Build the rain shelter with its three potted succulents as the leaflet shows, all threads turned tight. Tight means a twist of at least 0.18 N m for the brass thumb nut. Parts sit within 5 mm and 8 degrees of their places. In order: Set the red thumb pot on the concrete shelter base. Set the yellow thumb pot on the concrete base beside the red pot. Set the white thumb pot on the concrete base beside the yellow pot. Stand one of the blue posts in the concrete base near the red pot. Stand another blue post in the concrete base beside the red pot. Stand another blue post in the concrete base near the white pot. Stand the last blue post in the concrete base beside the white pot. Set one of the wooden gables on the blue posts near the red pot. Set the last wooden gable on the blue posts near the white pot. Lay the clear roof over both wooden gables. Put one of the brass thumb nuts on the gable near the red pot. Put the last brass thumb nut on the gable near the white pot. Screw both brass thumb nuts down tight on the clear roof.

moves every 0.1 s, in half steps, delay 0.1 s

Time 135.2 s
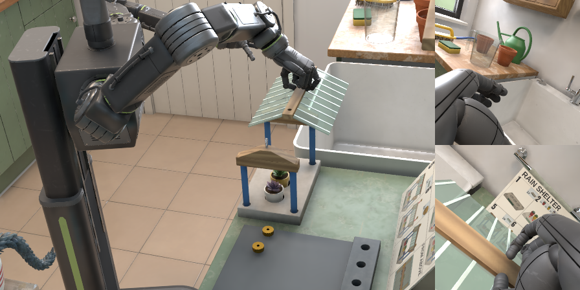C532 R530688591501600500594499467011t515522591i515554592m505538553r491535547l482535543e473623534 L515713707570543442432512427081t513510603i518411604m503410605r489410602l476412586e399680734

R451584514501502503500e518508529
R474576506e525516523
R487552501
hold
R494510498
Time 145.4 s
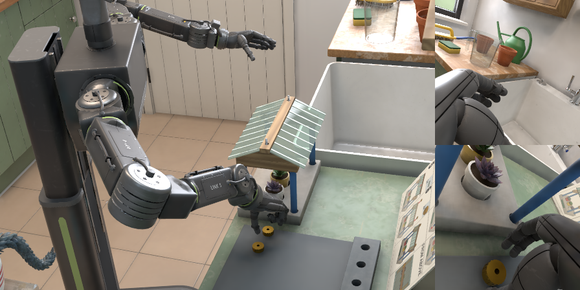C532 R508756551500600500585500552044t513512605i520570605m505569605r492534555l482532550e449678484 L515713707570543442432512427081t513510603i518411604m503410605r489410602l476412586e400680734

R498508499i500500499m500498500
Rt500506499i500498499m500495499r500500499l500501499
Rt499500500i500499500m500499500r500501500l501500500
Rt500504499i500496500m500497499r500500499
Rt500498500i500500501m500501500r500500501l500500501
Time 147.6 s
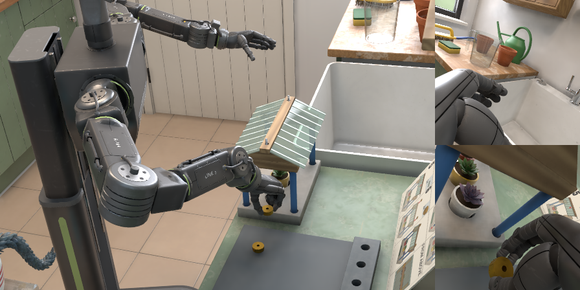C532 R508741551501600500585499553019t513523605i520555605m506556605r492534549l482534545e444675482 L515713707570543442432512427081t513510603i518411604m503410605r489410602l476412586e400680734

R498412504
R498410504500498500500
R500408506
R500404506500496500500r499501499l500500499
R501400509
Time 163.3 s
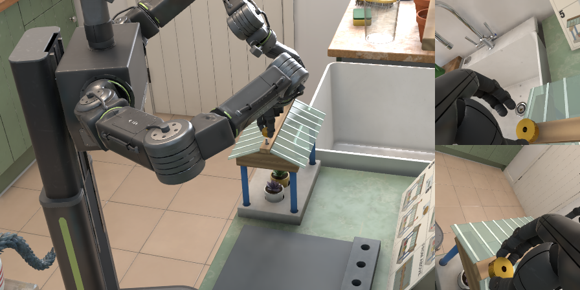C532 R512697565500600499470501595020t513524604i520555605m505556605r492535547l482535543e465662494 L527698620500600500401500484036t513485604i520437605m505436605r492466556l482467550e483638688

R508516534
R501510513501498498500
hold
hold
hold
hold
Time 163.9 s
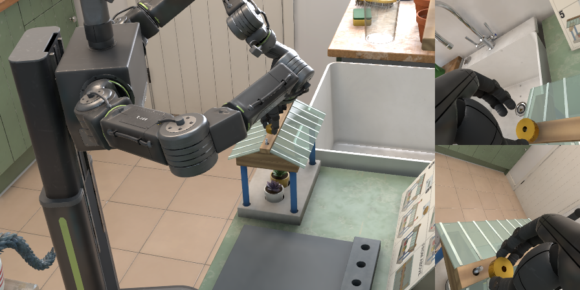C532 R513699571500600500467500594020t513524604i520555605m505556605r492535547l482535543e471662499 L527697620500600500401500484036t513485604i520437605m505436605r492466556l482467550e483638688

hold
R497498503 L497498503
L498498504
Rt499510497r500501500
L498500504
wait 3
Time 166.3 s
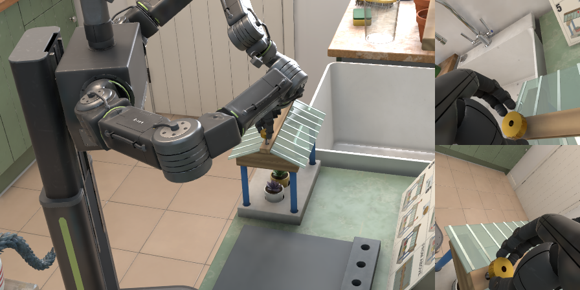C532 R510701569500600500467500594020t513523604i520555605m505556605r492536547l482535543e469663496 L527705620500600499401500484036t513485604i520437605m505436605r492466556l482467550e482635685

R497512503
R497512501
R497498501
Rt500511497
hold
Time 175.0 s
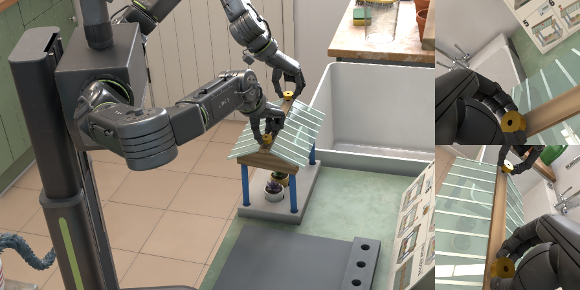C532 R509705570499600499574502567019t512524604i520554605m505556605r492533552l482533547e455651490 L527705620499600501403498522019t514476604i519444605m505444605r492466552l483467547e477630689

R503500503500644496500e567416589 L501500503496640498500r500500498l500500498
R501500503500644496500r500500498l500500498e567384626 L503500503496640498500
R501500503499644497500e551356662 L503500503496640498500t498490497r500500498l500499498
R500500500496644498500e531346695 L501500503496640500500
R499500497496644498500e514366710 L497502501495640502500
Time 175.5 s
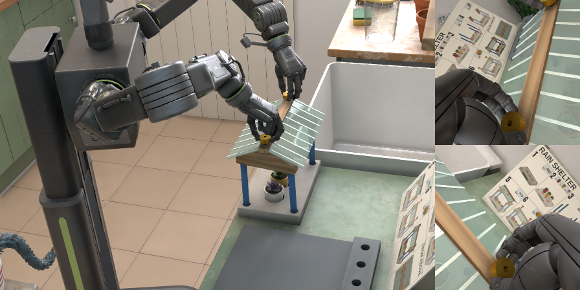C532 R510705571499600501597502477019t512523604i520554605m505556605r492533549l482533544e465634507 L527705620500600503462497592019t514476604i519445605m505444605r492466549l482467544e480650703

R498500495494642498500i499497499r499501499l500501499e505400700 L496502498495640502500r499499499l500499499e556562433
R497500497496630498500 L496502498495628502500
R499500497496612498500e519482610 L495502496497610503500e540498415
R498500499497576501500 L498500495499576502500e524478432
Rm500494498r500501499l500501500 Lr500499499
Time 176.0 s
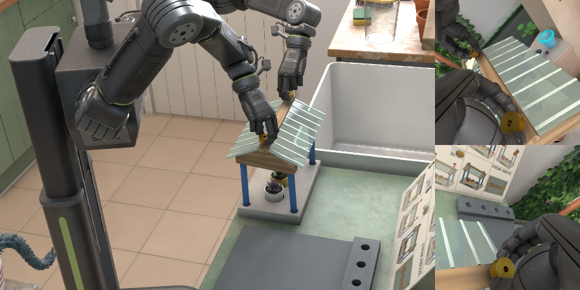C532 R510705570500600501540500408019t512523604i520554605m505556605r491534548l482534543e468616541 L527705621500600500548500588019t513476604i519445605m505444605r491465548l482465543e490661693

R496500500499516502500
hold
L496500500
hold
hold
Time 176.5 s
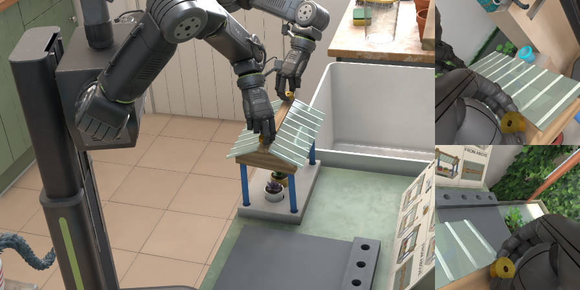C532 R510705570500600500523500403019t512524604i520554605m505556605r491535547l482535543e469616545 L527705620500600500563500577019t513476604i519445605m505444605r491464547l482465543e491658687

hold
R498500499500494500500t501506498i500498499m500497499r500501500 L498500499500494500500t499494499i500502499m500503499
R498498499500488500500t500501500i500499500m500499500r500500499 L498498499500488500500t500499500i500501500m500501500
R498498499501480498500t500499500i500501500m500501500r500499500 L498498499500480500500t500501500i500499500m500499500
R498498499501468498500t500499500i500502500m500502500r500499500 L498498499500468500500t500501500i500498500m500498500e486486522
R498498499500436500500t500498500i500502500m500502500 L498498499500436500500t500502500i500497500m500498500
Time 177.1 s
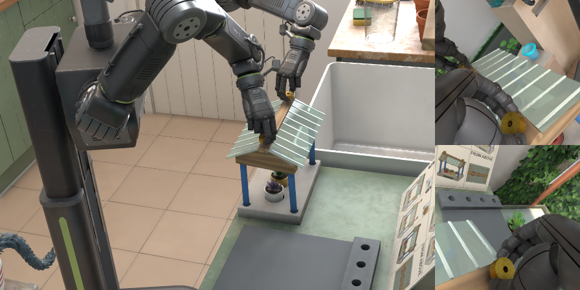C532 R510705570500600500530500405022t512522604i520555605m506557605r492534547l482535543e468616544 L527705620500600501558500582022t513478604i520444605m505443605r491464547l482465543e491658688

R496498498500402500500t500497500i500503500m500503500 L497498501500404500500t500502500i500497500m500497500
R496498500500376500500t500495500i500505500m500504500r500500503l500499501e472516391 L496498500498380499500t500505500i500495500m500496500r500501502l500501502e447446565
R494498500500366500500r500499503l500498504e476550349 L496496500498370499500r500501505l500501504
R496500500500364500500i500503500r500500506l500499503e484590322 L496496498498366499500r500501505
R496500498503364499500r500500504e483630308 L497496497498368499500m500499500e442394493
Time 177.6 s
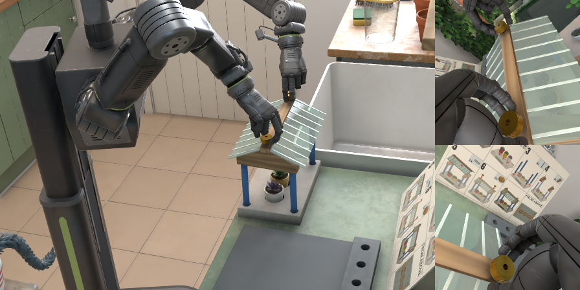C532 R510705571499600499585501447032t512517604i520561605m506562605r492534550l482534545e464617529 L527705621500600502493498600032t513483604i520438605m505438605r492466550l482466545e483649698

R499500497503370497500r500500503l501499503e475654321 L498496495496374498500r500500502l501501503
R500498496503378497500i500501500r500500502e466660347 L495496496496380498500t500501500r500500502e441352393
R500498494502384496500 L496496500497386497500e441358362
R499498493501386498500r500500502l500500501 L494496504499388497500r500500502l500500502e458404383
R500498496501386498500r500500501l500500501 L496496505501388498500e488460426
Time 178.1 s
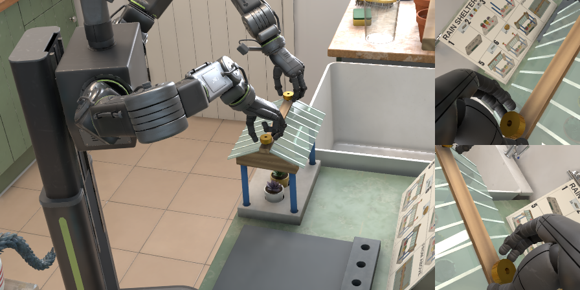C532 R509705570499600499595501530033t512517604i520562605m506562605r492534555l482533549e459643497 L527706620499600500420499560034t513484604i520438605m505438605r492466554l482467549e472623687

R500498500503380499500 L500498504501380498500e523508460
R503498503503374499500 L503498503502376496500e550538473
R503498503504382500500 L504498502502382496500e553540468
R503496503504398500500 L500496500502398496500
R499496502504430500500 L497496501501432498500
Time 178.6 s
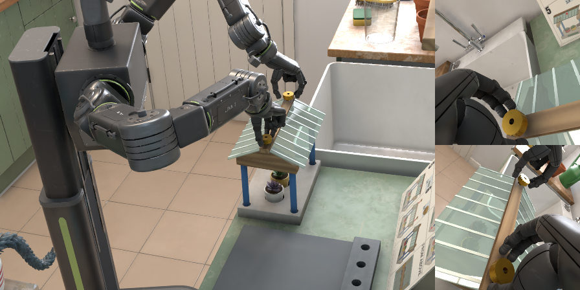C532 R510705570500600498543502590033t512517604i520563605m506562605r492534555l482532550e456653490 L527705620499600499401499485034t513484604i520438605m505438605r492466555l482467550e474622677

L496498500501462498500
L495498502
hold
hold
hold
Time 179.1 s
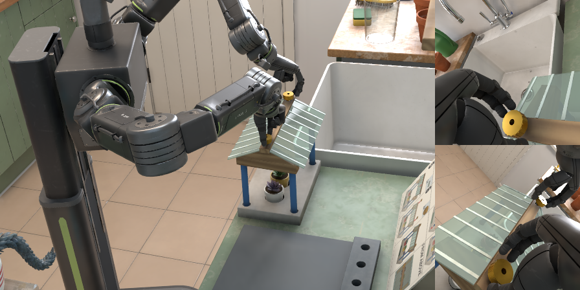C532 R510705570500600500521500598033t512517604i520563605m506562605r492534555l482532550e459656491 L527705620500600500407500462034t513484604i520438605m505438605r492466555l482467550e477623671

R499500502500506500500t500505500i500495500m500494500 L497500501500506500500t500495500i500505500m500506500
R497500501500512500500t500511500i500490500m500489500 L497500501500512500500t500489500i500511500m500511500
R497500503500516500500i500489500m500490500 L497500501500516500500t500493500i500507500m500506500
R497498503500524500500t501502499i500501500m500500499 L497498503500524500500t500495499i500502499m500502499l500500499
R497500503500556500500t502506498i499502500m499499498r500500498l500501499 L497500503500554500500t501491498i500502499m500503498r500500498l500500498e507528566
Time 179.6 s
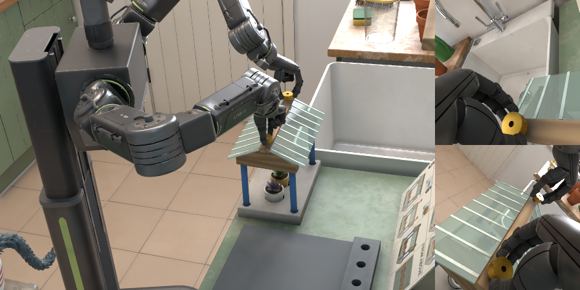C532 R510705570500600500527500596021t512522605i520555605m506555606r492534555l482532550e458656491 L527705620500600500405500468022t513479605i520444606m505444606r492466555l482467550e477623673

R497500501500592500500t502507498i499502499l501500498 L498500504500590500500l501500498
R497498503500622500500i499498499m500497499r500500497l501500498 L498500504500620500500t500494498r500500498l501500498
R498498506501634498500t501506499i499496499l501500498 L498500504498634499500t499494498i499503499r500500498l501499498e497568622
R498498506501640498500t501507498m500496498r500500498l500500498 L497500503498640499500t498493498i499504499m500504498r500500498e499582612
R500498504502642496500r500500498l500500498 L499500502496640498500t498491498m500505498r500500498l500500498
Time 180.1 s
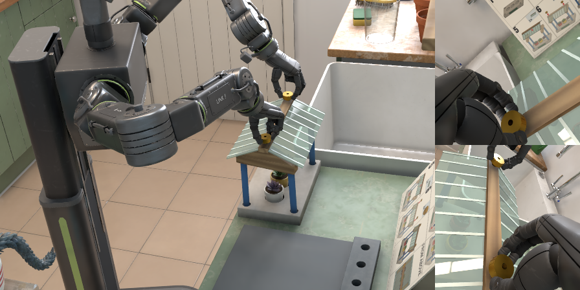C532 R509705570498600499581502558021t512523604i519557605m505557605r492534552l483533547e455650491 L527705620499600501406498533020t514477604i520444605m505444605r492466552l483467547e477630689

R501498503500644496500t501509498i500495499m500494499r500500498l500500498 L501500503496640498500r500500498l500500498
R501498503499644497500r500500498e572404619 L503500503496638498500t499490498i500505499m500506499r500500498
R501500503497642497500r500500498l500501498e560374657 L503500503496640498500r500500498l500500498
R499500502496642498500t502510498r500501498e535356690 L501500503496640500500
R498500499494644498500e513362712 L497500501495642502500t498490497i499504499r500499498l500499499
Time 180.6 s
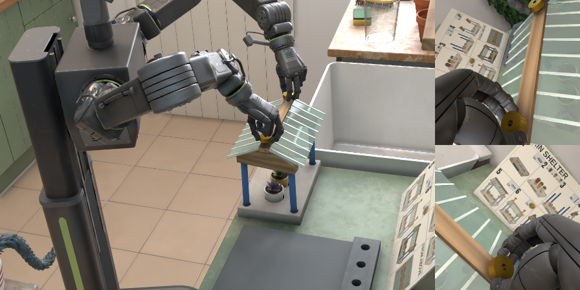C532 R510706570499600501594502466020t511523604i520556605m506555605r492533549l482534544e466635508 L527705620500600503472497596019t514477604i520445605m505445605r492466549l482467544e480650703

R499498497496642498500e502396702 L496500498495640502500e557560431
R499498497496630498500e505438665 L495500496495626502500
R499498497498608499500r499501499l500501499e510472621 L495500496497606503500e537494416
R498500499498572499500 L496500494499572502500e523474434
Lr500499499l500499499
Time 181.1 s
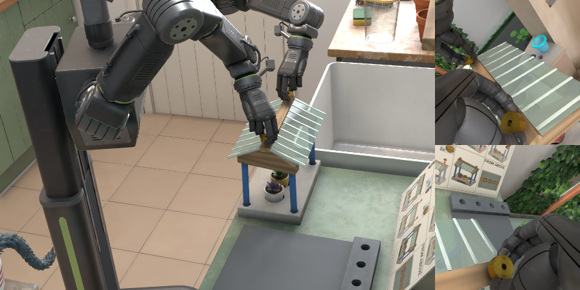C532 R510705570500600501534501406020t512524604i520556605m506556605r492535548l482534543e467615542 L527706621500600500554500584019t513476604i520445605m505444605r492465548l482466544e490661692

L496500498
Rt502506499i499497500m499497499r500501499 Lt498492498i500503499m501505498
R497500501500502500500 L497500501t498494498m501504498
Lt498493498
Rm500497499 Li499502500
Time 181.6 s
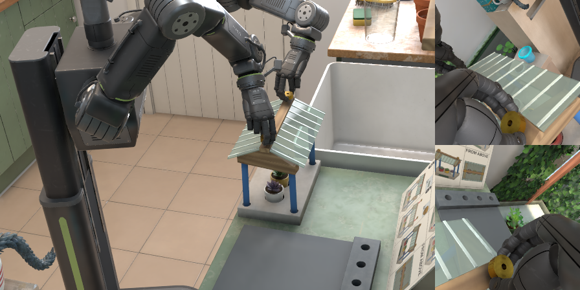C532 R510705570500600500523500403020t512523604i520557605m505556605r491536547l482535543e468615547 L527706620500600500563500577020t513477604i520445605m505444605r492464547l482465543e491658687

R498500499500498500500t501503499i500498499m500498499 L498500499500498500500t499497500i500501500m500502500
R498498499500492500500t500501500i501500500m501500500 L498498499500492500500t501500500i500501500m500500501
R498498499500484500500t500499500i500501500m500501500 L498498499500484500500t500501500i500499500m500499500
R498496499500474500500t500498500i500502500m500502500 L498498499500476500500t500501500i500498500m500499500
R496496498500452500500t500498500i499503500m500503500 L498498499500454500500t500502500i500497500m500498500e482488532
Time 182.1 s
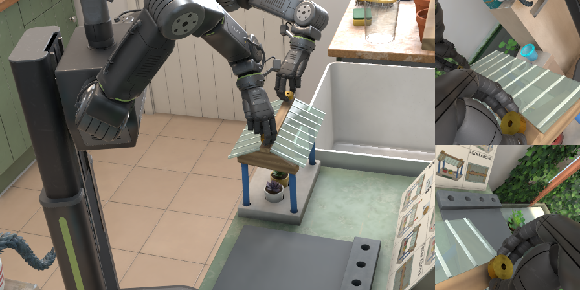C532 R510705570500600500528500404023t512522604i520558605m505557605r491536547l482535543e468614546 L527705620500600500559500581023t513479604i520444605m506443606r492464547l482465543e491657688

R496496498500418500500t500497500i500503500m500503500 L498496499500420500500t500503500i500497500m500497500
R496498498500388500500t500495500i500504500m500505500r500499503l500500502e474508407 L496496500500390500500t500504500i500496500m500495500r500500502l500501503e451454564
R496500500500370500500l500499503e483540359 L496496500498372499500t500504500i500496500r500501503
R496500500500362500500r500498504l500498505e489580320 L496496500498366499500r500502506l501502505
R496500500503360499500r500499504e488622300 L497498497496364498500l500501503e440388503
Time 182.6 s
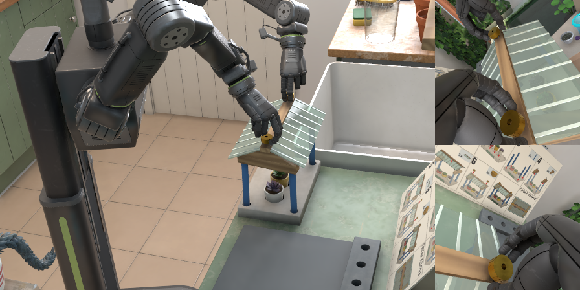C532 R510705570499600500580501439033t512517604i520563605m505562605r491535550l482534545e464615533 L527705621500600502502498600032t512483604i520439605m506438606r492465550l482466545e484651697

R499500497503368499500r500500503l500500503e480646310 L496498494496372498500r500500503l500500502
R500498496502382496500t501500500r500501503l501500501e474650339 L496496494496386498500r500500502l500500501
R500498496502396496500r500500502l501500501e466632379 L496494500496398498500l500500501e440356379
R500498496502400496500l500500501 L496494505500402500500r500500502l500500501e450392381
R499500497501398498500r500500501l500500501e463590433 L497496507500400500500l501501502e471436410
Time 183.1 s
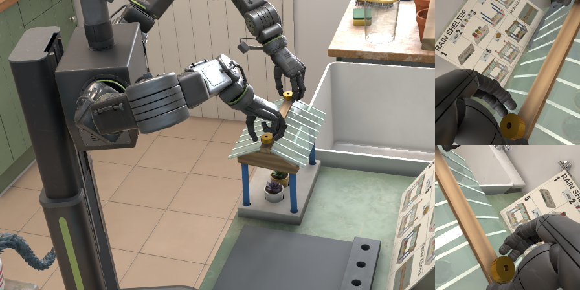C532 R510705570499600499598501520034t513516604i520563605m505563605r492534554l482533549e460639499 L527705619499600500428499569034t512484604i520438605m506437606r492466554l482467548e472625689

R500500500503392499500r500500501l500500501 L498498506501394498500e497478445
R500500500502382501500 L501498503502382496500e527514468
R502498501503374499500 L504498500502376494500e551538478
R501496503503380499500 L502498501502382496500e558548475
R501496503504396500500 L499498502502398496500
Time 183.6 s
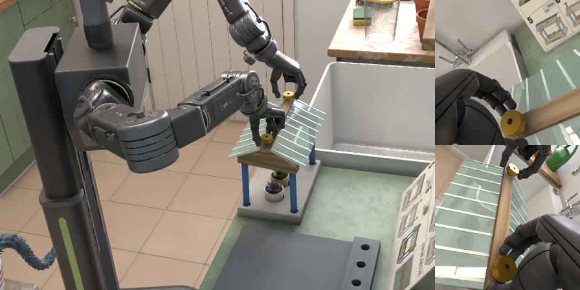C532 R509705570500600498555502583034t513516604i520563605m505563605r492534555l482533550e455653490 L527705620499600500400499500034t512484604i520438605m506437606r492466556l483468550e472620677

R498496504504430500500 L497498501501432498500
L495498502501462498500
R497498503
hold
hold
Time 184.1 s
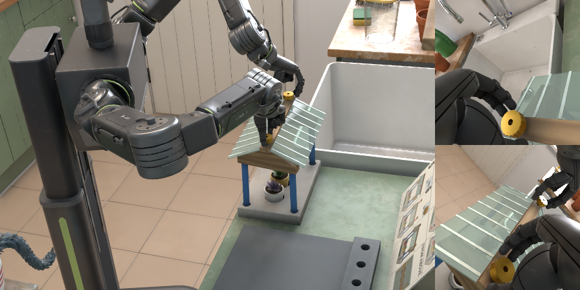C532 R510705570501600500520500598034t513516604i520563605m505563605r492534555l482533550e459657491 L527705620500600500407500463034t512484604i520438605m506437606r492466556l483468550e477624672

hold
R499498502500506500500t500505500i500494500m500495500 L500500500500506500500t500495500i500505500m500506499
R497498501500510500500t500511500i500489500m500489500 L499498502500512500500t500489500i500511500m500512499
R497498501500514500500t500502500i500499500m500499500 L497498501500516500500t500493500i500507500m500507500
R497498503500522500500t500507499i500497499m500497499r500500499l500500499 L497498503500524500500t501497499i499500499m500501499r500500499l500500499
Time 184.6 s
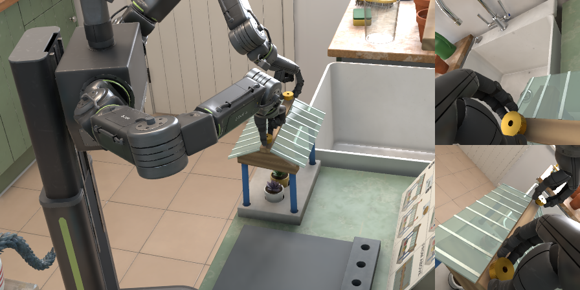C532 R510705570500600500523500597022t513522605i520556606m505557606r492534555l482533550e459657491 L527705620500600500406500466022t512478605i521444605m506444605r492466556l483468550e477624672

R497500503500556500500t501511497i499497499m500496498r500500497l501500498 L497500503500556500500t501492498i499500499m499501499r500500497l500500498
R497500501499594502500t501512497i499495499m500494498 L497500501500596500500t501490497i499502499m499503498e504546604
R497500503500622500500i499494498m500494498l501500498 L497500503500626500500t500492498i499504499l501500498
R496498505500636500500r500500498l500500498 L498500506498640499500t499491498i499507499m500506498r500500498l501500498
R498498506501638498500r500500498e525444539 L500500506498642499500r500500498
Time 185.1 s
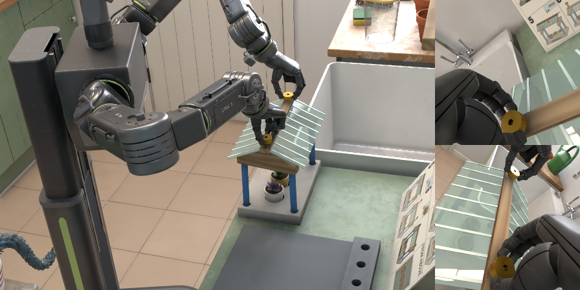C532 R509705570499600499568501574020t512524604i520556605m505557605r492534552l482533547e455654490 L527705620499600501401499517020t514476604i520443605m505444605r492466553l483467548e477628685

R500498504500638496500i499495499r500500498l500500498 L501498503496640498500t498491498r500500498l500500498e509608597
R502500501500640496500 L502498501496640498500i500505499r499500498l500500498e525638580
R501500503499640497500t503510497r500500498l500501498e568396617 L503500503496642498500
R501500503499642497500e556366656 L502500505496646500500m501504499r500500498l500499498
R499500502496642498500e535348690 L498500504496648500500
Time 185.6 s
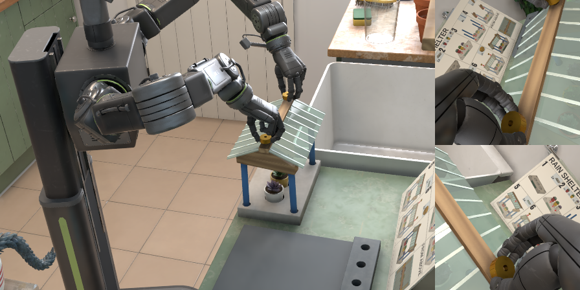C532 R510706570498600501599502488020t512524604i520556605m505557605r492534550l482534545e463641501 L527705620500600503458497591020t513477604i520444605m505445605r492466550l483467545e480649703

R499500497494644498500r500501498l500501499e516360710 L496500500495648502500e554572443
R498498495494644500500e505392706 L496502498495646502500r500499499l500499499e556544417
R500498496496628498500e505436665 L495502496495630502500e548502407
R499498497496606498500 L494502493497610503500e531438394
R498500499498576499500 L495500496499578502500r499499499l500499499e514406400
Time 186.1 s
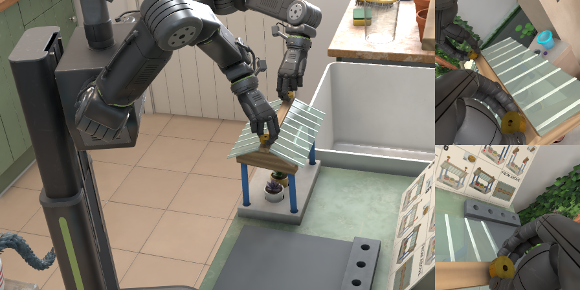C532 R510706570500600500549501413020t513524604i519556605m505556605r492535548l482535543e467616537 L527706621500600500550499586020t512477604i520444605m506444605r492465548l482466543e489662694

L499498497
R496500500500520500500 L500498500500520500500
hold
L499500502500502500500t499492498i499503499r500499499
Lt499494498m500503499
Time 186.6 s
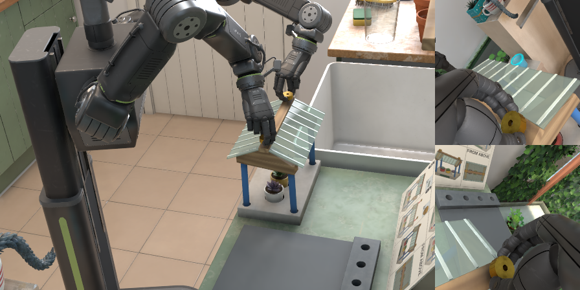C532 R510706570500600500525500403020t513524604i520556605m505556605r492535548l482535543e469616545 L527706620500600500572500570020t512477604i520444605m506444605r491464547l482465542e491650682

Lt499492498m500504499
Lt499491498i499504499
R499500497 Lt499494499i500503500m500503499
R497500497
Ll500500501
Lt499493498i499503499m500504499
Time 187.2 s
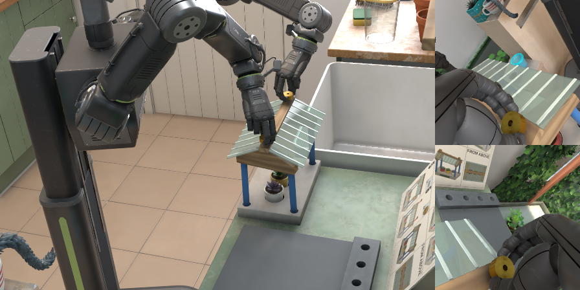C532 R510706570500600500525500403020t513524604i520556605m505556605r492535548l482535543e469616545 L527706620500600500571500570021t512477604i520444605m506444605r491464547l482465542e491650682

Lt499491498i499504499
R498500499 Lt500490497m499505498
Lt500494499i499503499m500503499
Rt501508498i500496499m500496499r500501500 Lt500496499i500502499
R498500499500496500500t500503500i500499500m500499500 L496500498500494500500t500499500i500501500m500501500
R498498499500488500500t500499500i500501500m500501500r500499500 L496498498500488500500t500501500i500499500m500499500
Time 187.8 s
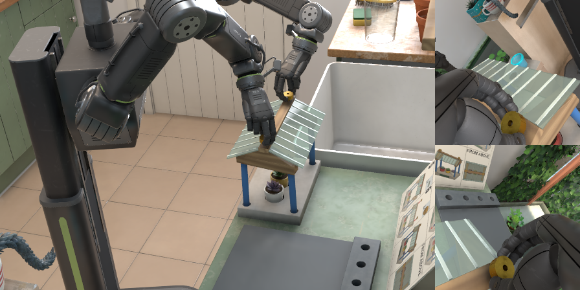C532 R510706570500600500525500403020t513523604i520556605m505557605r492535548l482535543e469616545 L527706620500600500571500570021t512477604i520444605m505444605r491464547l481465543e491650682

R498498499500480500500t500499500i500501500m500501500r500499500 L497498501500480500500t500501500m500498500
R498498499500466500500t500498500i500502500m500502500 L497496501500466500500t500501500i500498500m500498500e492504529
R498498499500436500500t500498500i500503500m500503500 L497498501500434500500t500502500i500497500m500497500e483516562
R498498499500402500500t500497500i500504500m500504500 L497498501500400500500t500505500i500495500m500496500r500501501l500500501e469520589
R496498500500376500500t500497500i500502500r500500501l500500501e474520387 L497498501500376500500m500496500
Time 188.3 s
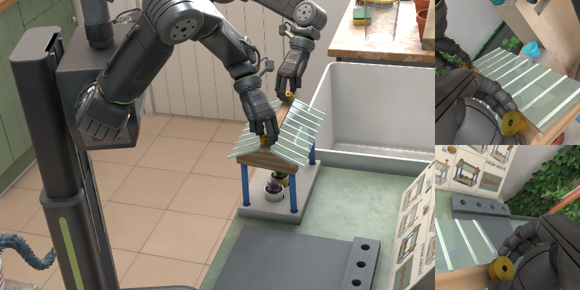C532 R510706570499600500547500412026t513521604i520559605m505560605r492535548l482535543e467615542 L527706620500600501552500585026t512480604i520441605m505441605r491464547l481465543e489650686

R495498502500364500500t500497500i500502500r500498502l501498502e480558342 L496496498498364499500t501503500r500502505l500501503
R495498502503362499500t500497500m500501500r500499505l500499502e486604310 L497494497498360499500r500501503l501502505e442432545
R496500498503364499500r500500504l501498503e482642304 L497496497498362499500t501501500r500501503e444412514
R500500496503372497500r500500503l500499504e475658322 L496496494496370498500r500500504l500500502
R500500494502382496500r500500502e464652357 L496498494497380497500l500500501e440350405
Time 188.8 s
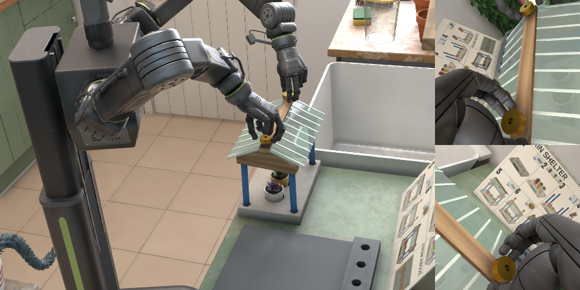C532 R509705571498600500599502484033t512517604i520562605m505562605r492534552l482533547e463626513 L527706621499600502463498593034t513484604i520438605m505437605r491466551l482467548e479642699

R500498494502390496500r500500502l500500502 L494496500497390497500r500500503l500500501e437352370
R499498493502396496500 L494496504498396499500e449388373
R499498497503400499500r500500501l500500501 L497496507498398499500e470436407
R500498500503396499500r500500501 L500498506501394498500r500500501l501500501e502482444
R501500503502384501500 L503498503502382496500e531518467
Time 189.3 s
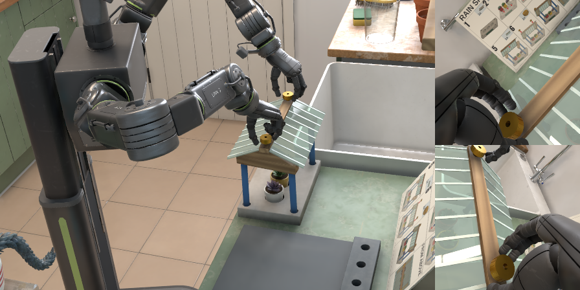C532 R509705569499600499583501556033t512516604i520562605m505562605r492533555l482532550e456648492 L526706620498600500410498543034t513484604i520438605m505437605r492466555l482467549e469618680

R503498503503380499500 L503498503502376496500e552540474
R501498503504386500500 L502496501502382496500e557548472
R501496503504410500500 L499496502502408496500
R498496504504442500500 L497498503503442499500
hold
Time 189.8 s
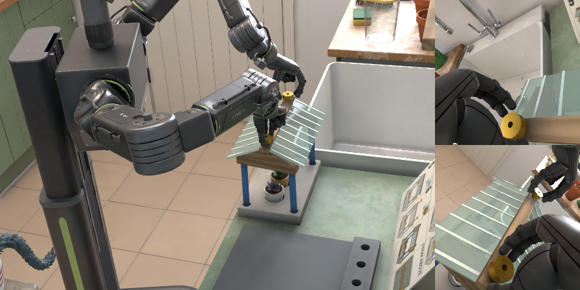C532 R510706570500600499524501597033t512516604i520562605m505562605r492533555l482532550e458655491 L527705620500600499405500470034t513484604i520438605m505437605r492466556l482467550e476623674

hold
L497498503
hold
Rt500501500i500499500m500498500 Lt500498500i500502500m500502500
R497500501500506500500t500507500i500493500m500493500 L499498502500506500500t500493500i500508500m500508500
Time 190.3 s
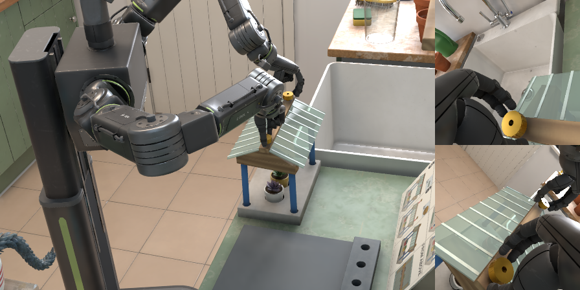C532 R510705570500600500517500599033t512516604i520562605m505562605r492533555l482532550e459656491 L527705620500600500407500462034t513484604i520438605m505437605r492466556l482467550e477624672

R497500501500512500500t500511500i500489500m500489500 L497498501500510500500t500489500i500512500m500512500
R497498501500516500500t500502500i500498500m500499500 L497498501498516499500t500496500i500501500m500501500r500500499
R497498501500520500500t501504499i500500499m500499499r500500499l501501499 L497498501498522499500t500493498i499501499m500501498r500500498l500500498
R499500502498550499500t501509498i499499499m500497498r500500498l501500498 L498500504500554500500t501488496i499503498m500503497r500500497
R497500501497588501500t501510497i499496499m500495498r500500497l501500498 L497500501500592500500t500490497m500505498e503542597
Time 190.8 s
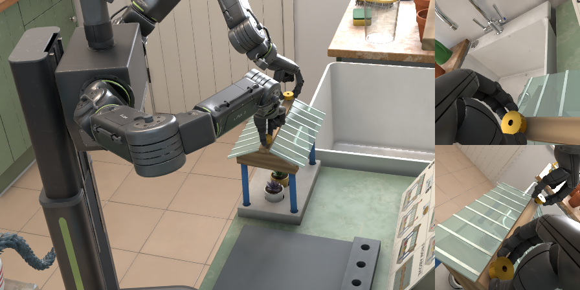C532 R510705570500600500526500597022t512522604i520557605m505557605r492533555l482533549e458656491 L527705620500600500404500471021t513477604i520443605m505443605r492466554l482467549e477624674

R497500503498618499500t501510498i499495499m500494498l500500498e479474498 L497500503500622500500i499506499m500506499r500500498l501500498
R496498505500632500500m500493498r500500498l500500498 L496500505498638499500r500500498
R498498506501636498500r500500498l500500498 L498500506498642499500r500500498l501500498
R500498504502636496500r500500498 L501500503496642498500r500500498l500500498e511610602
R501500503502636496500r500500498l501501498 L503500503496640498500e525638584
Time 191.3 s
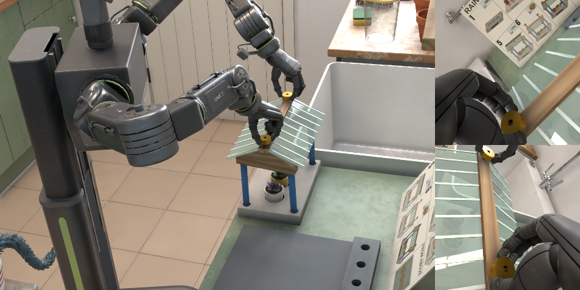C532 R509706570498600499587502549020t512523604i520555605m506556605r492533551l482533546e455651491 L526705620498600502415498552020t513477604i520444605m505444605r492466551l483467546e476633694

R501500503500638496500e569408600 L503500503496642498500t499490498r500500498l500500498
R501500503499638497500m499495498r500501498l500501498e561374638 L502500505496644500500
R499500502496640498500e543350676 L498500504496646500500
R499500497496640498500e522352702 L497502501495648502500m500504499r500499498l500499499e555576445
R497500497494640498500e509378706 L496502500495648502500e557548420
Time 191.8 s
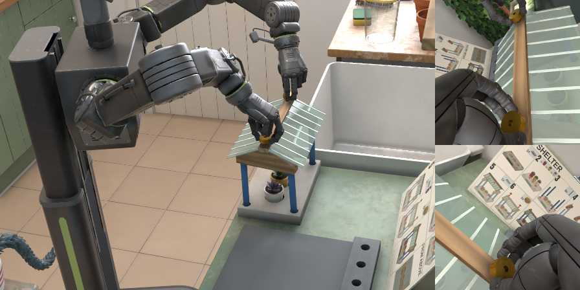C532 R510706571498600502591502459020t512523604i519555604m505556604r492534548l482534544e466632510 L527705621500600503494498600020t513477604i520444605m505444605r492466549l482467544e483657703

R498498495494626498500m500495499r499501499l500501499e504418677 L494502498497632503500e549508408
R499498497496606498500e506456635 L494502493497612503500e532446397
R499498497498578499500 L496500494499582502500e514408400
R498500499498548499500 L499500497r500499499l500499499e503418425
L500500500500522500500e499452456
